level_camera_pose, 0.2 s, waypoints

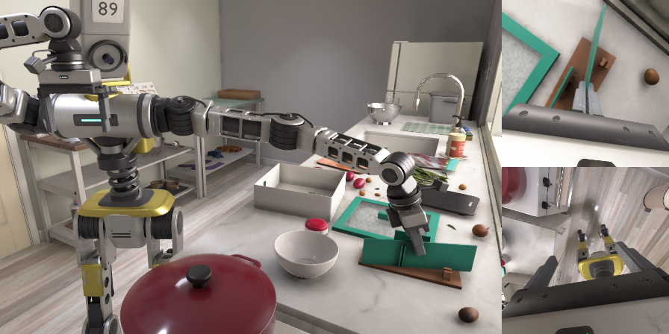R -379 161 744, 0 100 0, -100 0 2, 110. L 390 445 698, 36 93 -5, -15 0 -99, 2. Base. Camera 504, 0 33 95, 100 0 0
R405540436500600500400500502110 L598611424536593495485500401002 B500500500

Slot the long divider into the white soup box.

L598606424536593495485500401000
